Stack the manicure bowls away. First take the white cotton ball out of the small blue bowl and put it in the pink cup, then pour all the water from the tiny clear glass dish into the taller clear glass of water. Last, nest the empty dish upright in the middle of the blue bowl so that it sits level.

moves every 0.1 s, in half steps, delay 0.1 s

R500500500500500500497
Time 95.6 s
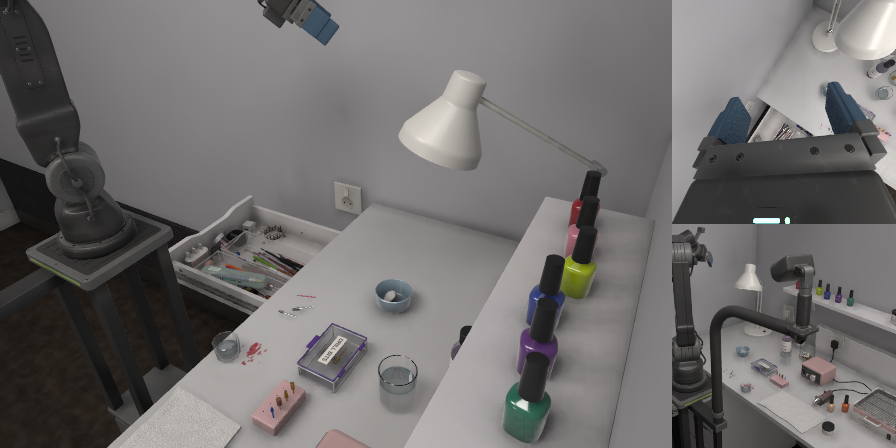C533 R492545474574567510514500401094

R502508499498500501500
R508522497496500505490
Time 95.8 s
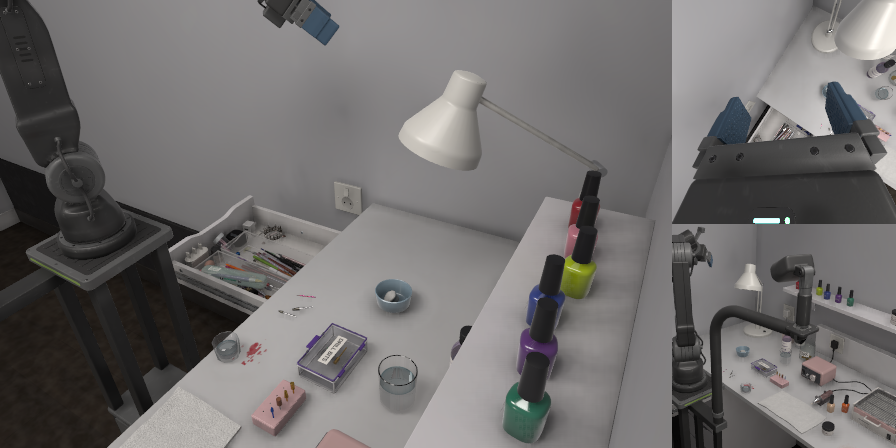C533 R492545474574567510514500401094

R514548492491500512500
R520574487486498518483
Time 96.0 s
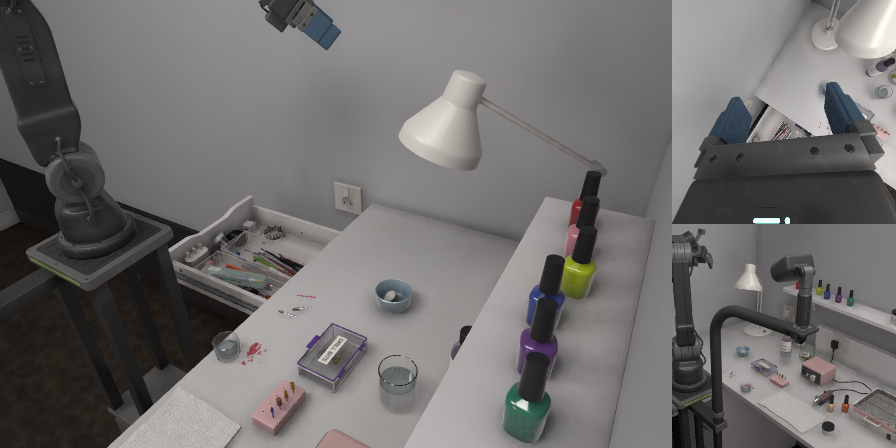C533 R494549474572569509514498401087

R522592483484498522500
R521600482484498522491
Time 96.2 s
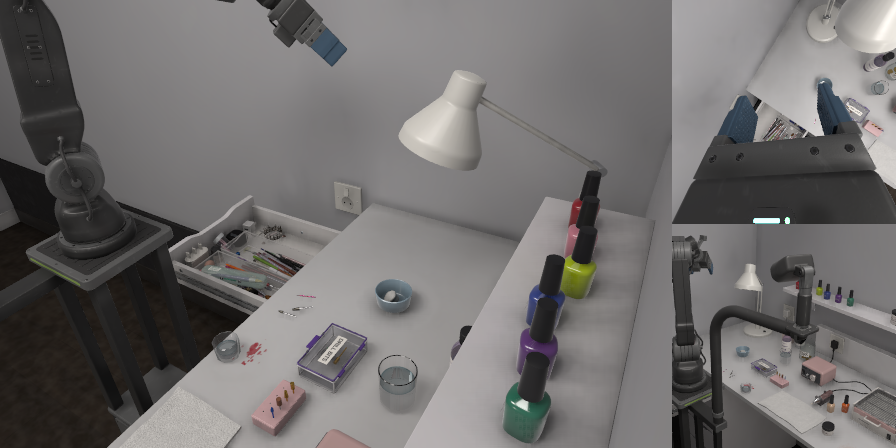C533 R496558472566575505515494401075

R516604478484498525500
R514604475485498526492
